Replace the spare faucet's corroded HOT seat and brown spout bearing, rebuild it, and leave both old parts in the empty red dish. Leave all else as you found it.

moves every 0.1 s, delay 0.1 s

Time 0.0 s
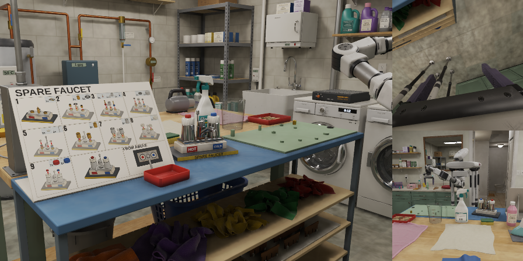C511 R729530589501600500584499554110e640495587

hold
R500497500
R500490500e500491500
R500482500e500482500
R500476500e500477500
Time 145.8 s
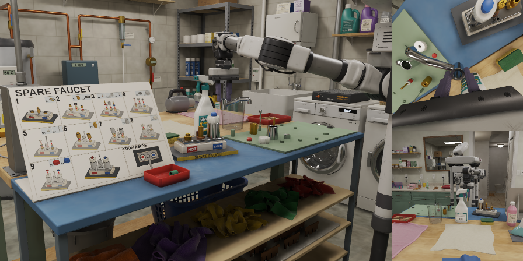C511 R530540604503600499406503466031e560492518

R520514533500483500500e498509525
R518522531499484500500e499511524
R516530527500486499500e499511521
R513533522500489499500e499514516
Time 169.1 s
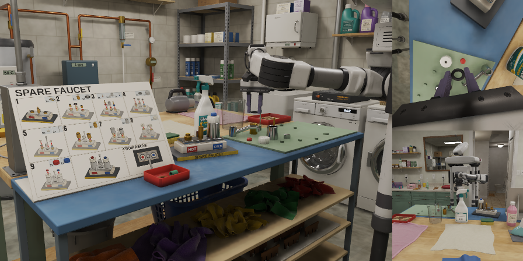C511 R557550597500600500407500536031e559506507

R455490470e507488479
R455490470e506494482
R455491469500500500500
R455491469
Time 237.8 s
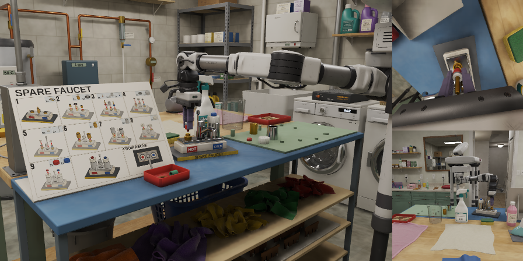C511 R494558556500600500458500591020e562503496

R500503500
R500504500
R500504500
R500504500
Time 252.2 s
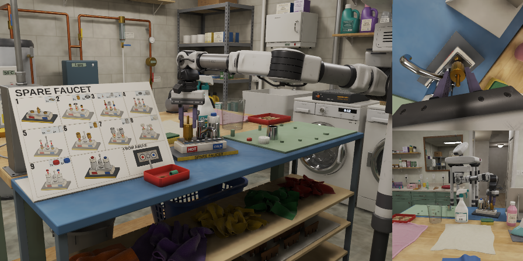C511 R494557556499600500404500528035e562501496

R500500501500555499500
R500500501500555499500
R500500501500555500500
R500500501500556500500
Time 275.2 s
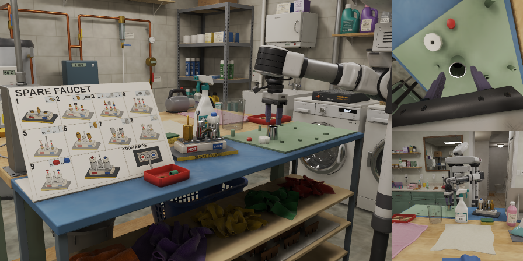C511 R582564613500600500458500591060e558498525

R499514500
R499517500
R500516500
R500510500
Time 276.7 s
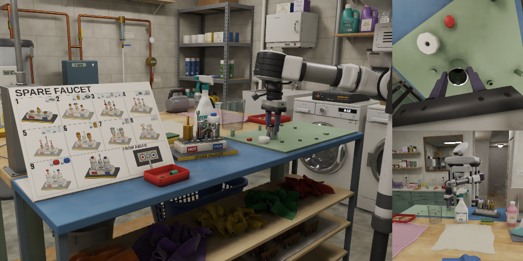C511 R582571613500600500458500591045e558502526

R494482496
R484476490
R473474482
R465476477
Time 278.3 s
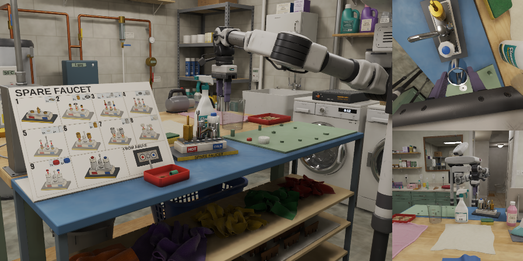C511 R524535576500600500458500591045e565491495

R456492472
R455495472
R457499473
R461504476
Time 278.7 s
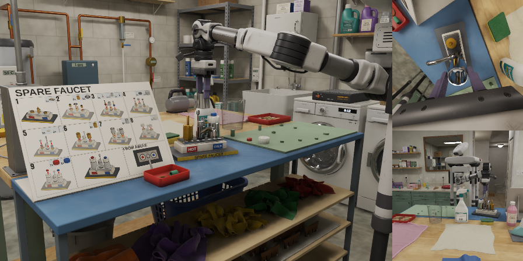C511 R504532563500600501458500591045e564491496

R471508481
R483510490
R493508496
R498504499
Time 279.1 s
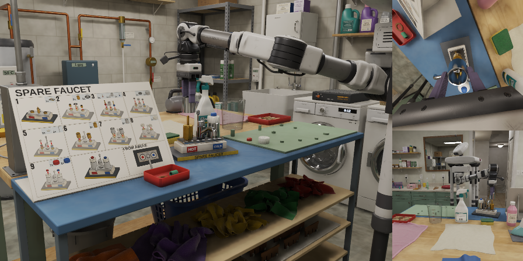C511 R494535556500600500458500591045e563493499

hold
hold
R500506501
R501512501500500499500
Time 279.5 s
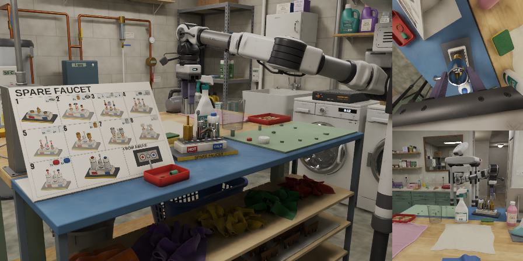C511 R493536556499600500458500591045e563493499

R501520501
R500523501
R500519500
R500512500
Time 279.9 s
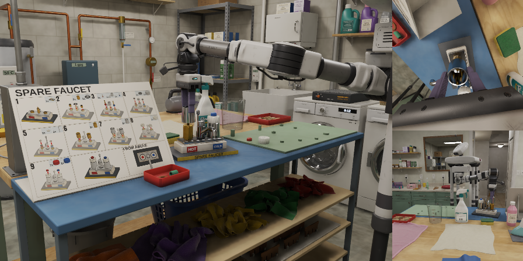C511 R494544557500600500458500591045e562497498

R500511499
R500513499
R500520500
R500525501
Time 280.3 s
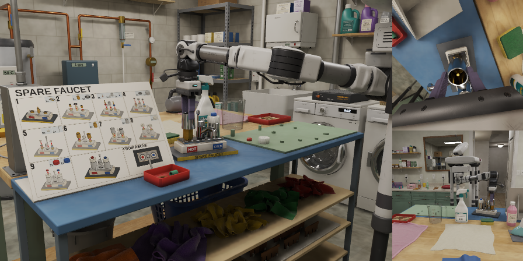C511 R494550556500600500458500591045e562500497

R500523500
R500516500
R500509500
R500504500
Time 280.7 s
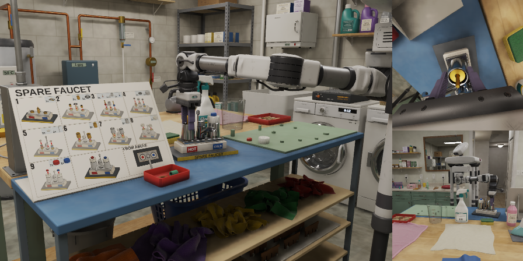C511 R494559556500600500458500591045e562504496

hold
R500501500
hold
hold
R500502500500500500515
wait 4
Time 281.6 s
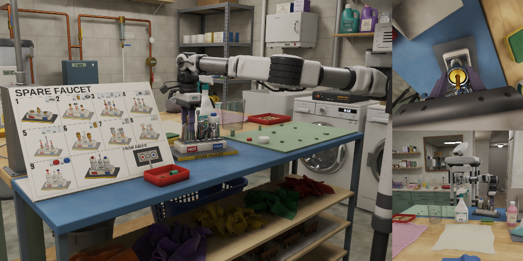C511 R494559556500600500458500591048e562505496

hold
R500495500
R500489500
R501477501
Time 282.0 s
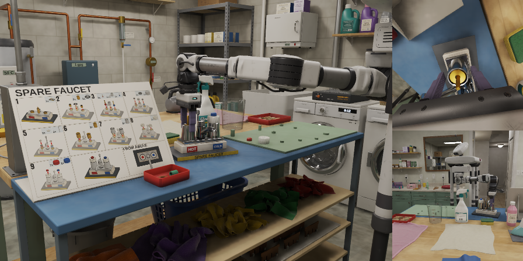C511 R494559556500600500458500591060e562505496

R503464502
R511459505500500500497
R522463510
R532477516
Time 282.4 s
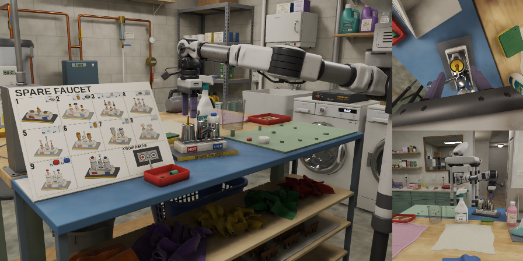C511 R496545558500600500458500591060e562498496

R541495520
R544510521
R545518522
R545521522
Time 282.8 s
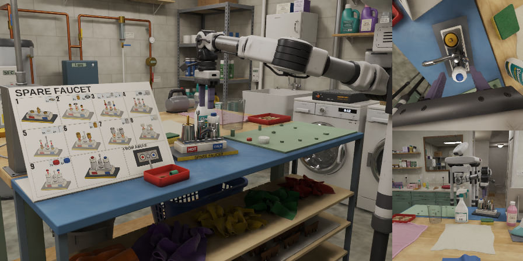C511 R512541566499600500458500591057e565495492

R545522522
R545521522
R545521522
R544522522
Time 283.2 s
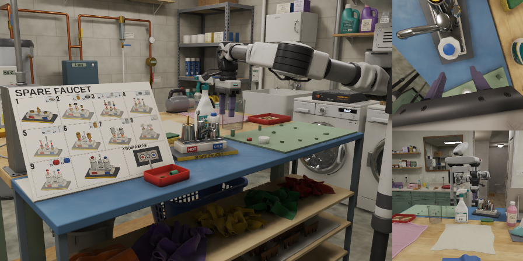C511 R532550575500600500458500591057e565497490

R544522522500500500500
R544521522
R544521522
R542521521
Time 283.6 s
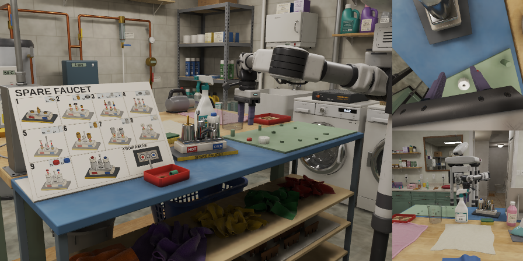C511 R551560585499600500458500591057e563500495

R539522519
R530519515
R517515508
R507510503
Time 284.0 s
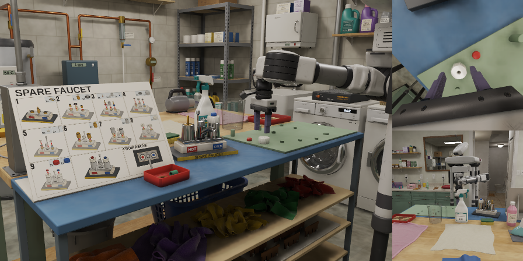C511 R568569593500600500458500591057e560503503

hold
hold
hold
R500508501
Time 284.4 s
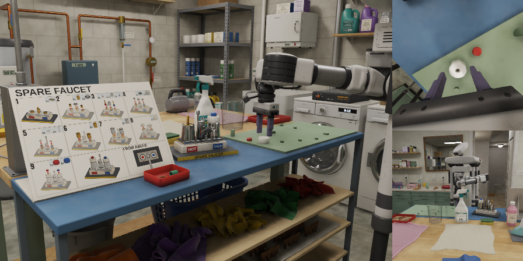C511 R569571594500600500458500591057e560504504

R500516501
R500518501
R500517500
R500510500
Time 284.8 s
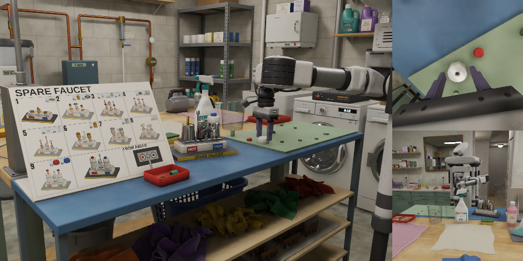C511 R569577594500600500458500591057e559506504

hold
R500500500
hold
R500500500500500500482
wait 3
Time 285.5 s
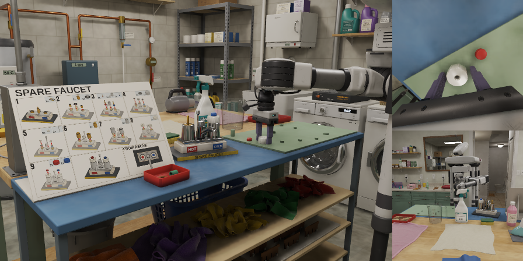C511 R569579594500600500458500591057e559508505

hold
hold
R500499500500500500495
R499493500
R497485498
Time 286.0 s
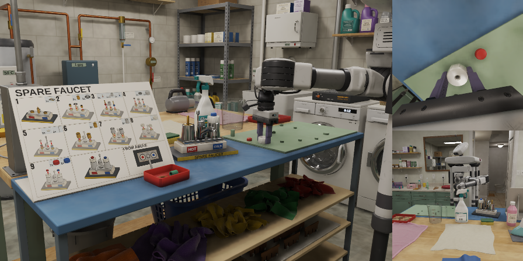C511 R569579594500600500458500591043e559508505

R488476493
R477469488e505488484
R466468484e506490481
R460470481
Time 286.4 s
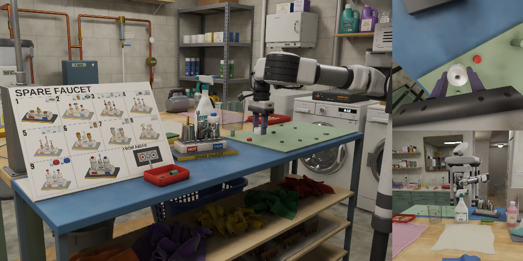C511 R562568591500600500458500591043e560503501

R458470479
R458470479
R458470479
R458471479
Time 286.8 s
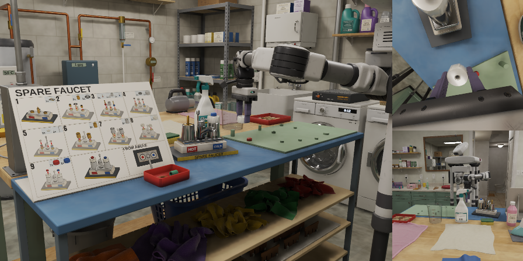C511 R544555582500600500458500591043e563499493

R458471479
R457473479
R455480478
R453488477
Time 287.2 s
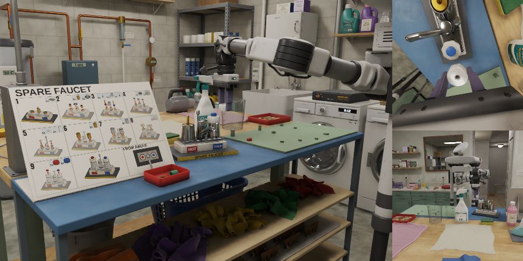C511 R525542572500600501458500591043e565494491

R451494476
R450497476
R453502477
R459507480
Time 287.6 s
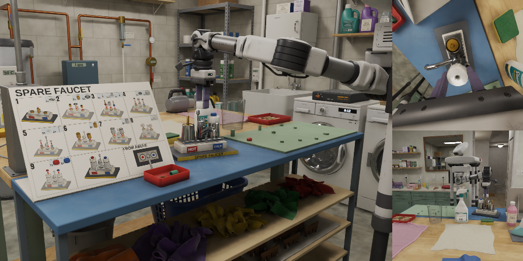C511 R504540561500600500458500591043e564494493

R473511487
R486511494
R495507499
hold
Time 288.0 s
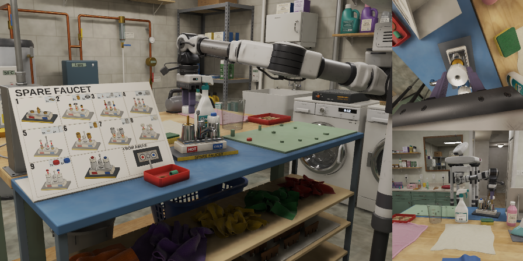C511 R494544556500600500458500591043e562497497

hold
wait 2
R500501499
R500502499
R500503500
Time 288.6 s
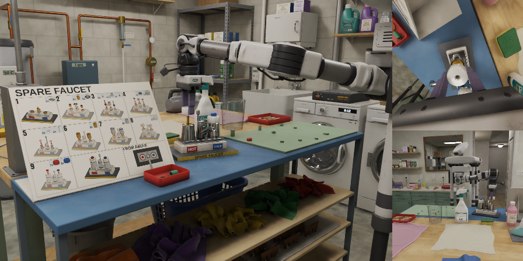C511 R494544556499600500458500591043e562497497

R500504500
R500505500
R500506500
R500506500
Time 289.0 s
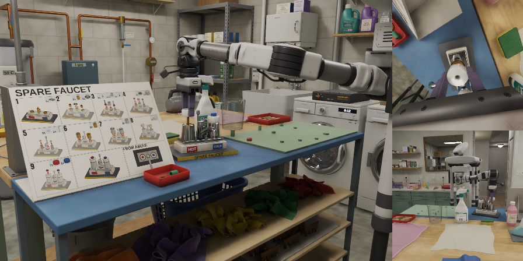C511 R494546556500600500458500591043e562498497

R500505500
R500505500
R500505501
R500505501
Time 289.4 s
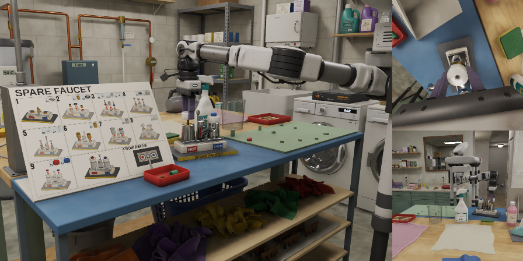C511 R494549556499600500458500591043e562499497

R501505500
R501505500
R500505500
R499506500
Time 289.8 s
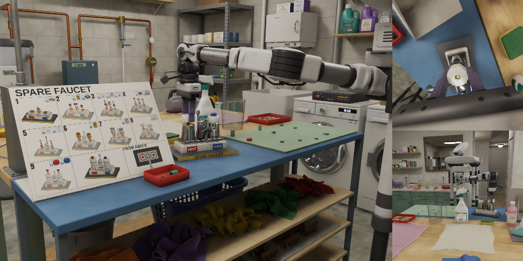C511 R494551556499600500458500591043e562501496

R500506500
R500505500
R500505500
hold
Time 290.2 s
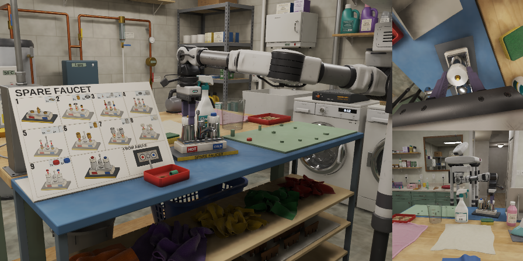C511 R494554556499600500458500591043e562502496

hold
R500502500500500499515
hold
hold
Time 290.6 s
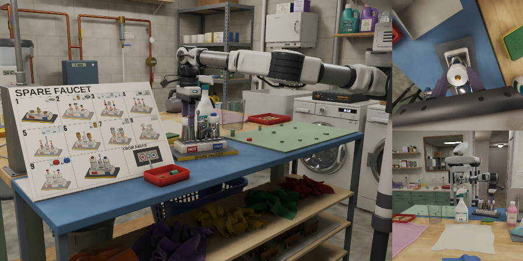C511 R494554556500600500458500591043e562502496

hold
hold
hold
R500497500
R500492500
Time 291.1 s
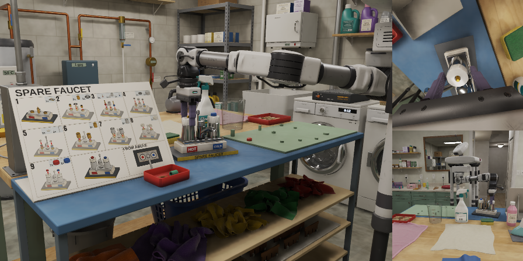C511 R494554556500600500458500591058e562502496

R500483500
R501471500
R506466504500500500474
R517475513
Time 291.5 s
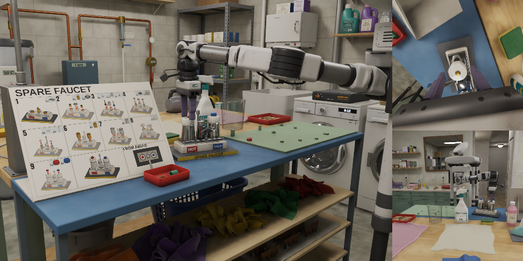C511 R494547556500600500458500591058e562499497

R528488521
R536498527
R540504530
R540507530
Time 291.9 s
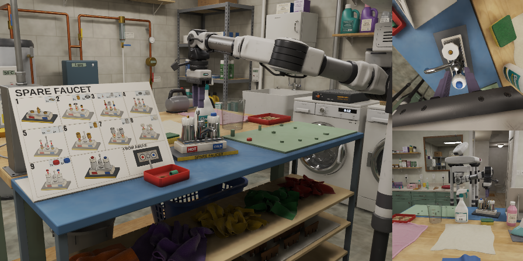C511 R505540565500600500458500591032e563494496

R540509530
R539515529
R537522527
R535526526
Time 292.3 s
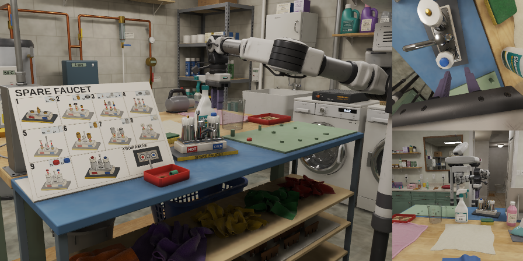C511 R522544578500600500458500591032e563495497

R534528526500500500500
R534528526
R534528526
R534528526
